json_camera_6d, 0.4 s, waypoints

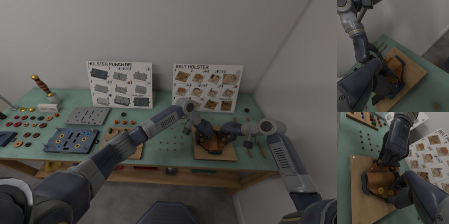R 295 144 668, 0 67 74, -70 -53 48, 4, tips 14 33 123, 16 60 125, 6 44 69, -10 40 61, -21 40 55. L 176 145 662, -1 67 74, -97 -20 16, 3, tips 16 -34 124, 16 -61 125, 6 -44 69, -10 -40 61, -21 -40 55. Base. Head 3 48. Camera 640, 0 -67 -74
{"right": {"position": [0.295, 0.144, 0.668], "rotation": [-0.718, 0.517, -0.466, -0.696, -0.531, 0.483], "gripper": 0.004, "thumb": [0.014, 0.033, 0.123], "index": [0.016, 0.060, 0.125], "middle": [0.006, 0.044, 0.069], "ring": [-0.010, 0.040, 0.061], "little": [-0.021, 0.040, 0.055]}, "left": {"position": [0.176, 0.145, 0.662], "rotation": [-0.256, 0.718, -0.647, -0.967, -0.196, 0.164], "gripper": 0.003, "thumb": [0.016, -0.034, 0.124], "index": [0.016, -0.061, 0.125], "middle": [0.006, -0.044, 0.069], "ring": [-0.010, -0.040, 0.061], "little": [-0.021, -0.040, 0.055]}, "base": [0.000, 0.000, 0.000], "head": [0.052, 0.838]}

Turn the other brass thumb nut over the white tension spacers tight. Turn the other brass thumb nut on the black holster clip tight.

{"right": {"position": [0.294, 0.143, 0.668], "rotation": [-0.926, 0.277, -0.255, -0.376, -0.689, 0.620], "gripper": 0.008, "thumb": [0.013, 0.031, 0.124], "index": [0.016, 0.062, 0.125], "middle": [0.006, 0.043, 0.071], "ring": [-0.010, 0.040, 0.063], "little": [-0.021, 0.039, 0.056]}, "left": {"position": [0.177, 0.145, 0.662], "rotation": [-0.600, 0.596, -0.533, -0.800, -0.447, 0.401], "gripper": 0.007, "thumb": [0.016, -0.032, 0.124], "index": [0.016, -0.064, 0.125], "middle": [0.006, -0.044, 0.070], "ring": [-0.010, -0.040, 0.062], "little": [-0.020, -0.040, 0.056]}, "base": [0.000, 0.000, 0.000], "head": [0.054, 0.838]}
